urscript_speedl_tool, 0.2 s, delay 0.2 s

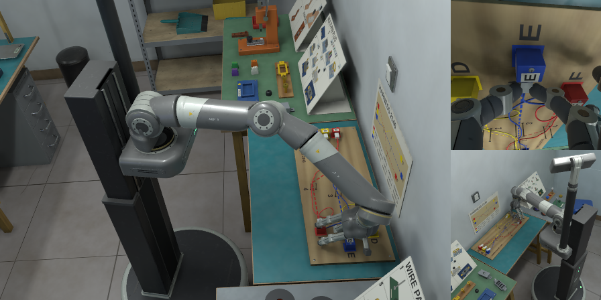R 273 1284 920, -13 91 39, -99 -13 -3, 8, tips 0 -17 175, 30 94 176, 0 15 177, -30 98 175. Base. Camera 2130, -7 68 73, 99 11 0

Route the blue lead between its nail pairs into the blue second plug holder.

speedl(in_tool([0.021, -0.001, -0.004, 0.00, 0.00, 0.00]), a=5)
rq_move(255)
set_thumb([0.000, 0.000, 0.000])
set_index([0.000, 0.000, 0.000])
set_middle([0.000, 0.000, 0.000])
set_ring([0.000, 0.000, 0.000])
set_base([-0.001, 0.000, 0.00])
